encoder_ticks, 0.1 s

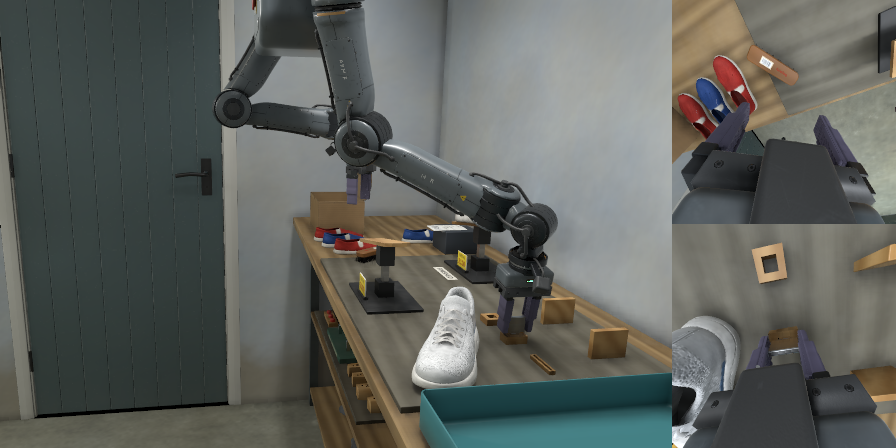R joints 8 -8 34 70 12 -77 -135, 395 -348 49, 0 17 -98, 100 1 0, 39. L joints -39 -4 5 128 6 -89 -45, 210 272 199, 0 0 -100, -55 -84 0, 94. Torso joints 727. Base. Camera -135 -1321 463, 17 96 -21, 99 -17 2
2135,1953,2431,2841,2186,1175,517,39,1608,2005,2100,3502,2112,1034,1539,94,727,0,0,2048

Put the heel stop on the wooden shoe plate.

2107,1943,2403,2917,2198,1125,526,0,1608,2005,2101,3502,2112,1035,1539,94,727,0,0,2048
